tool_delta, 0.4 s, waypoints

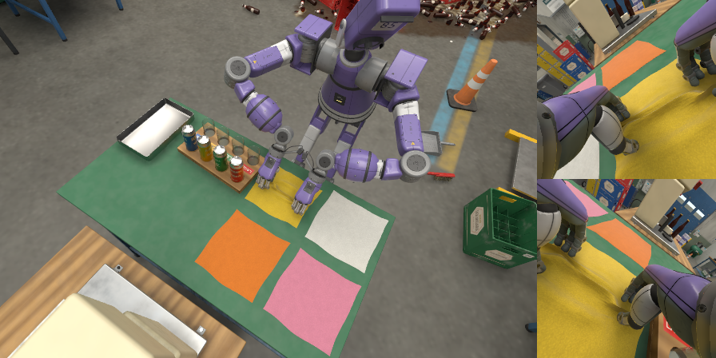R 69 1020 616, 0 100 -1, -54 -1 -84, 24, tips 15 28 124, 21 63 125, 4 70 125, -13 62 122. L 191 1020 525, -1 100 0, 54 1 84, 45, tips 15 -16 124, 21 -76 125, 4 -76 125, -12 -77 122. Base. Camera 1035, 5 85 53, 100 -6 0

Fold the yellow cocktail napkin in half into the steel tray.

R500501504501500500489t501511497i500493498m500497499r500500500 L500500504499499500481t500494500i500505500m499505500r500505500 B500500500
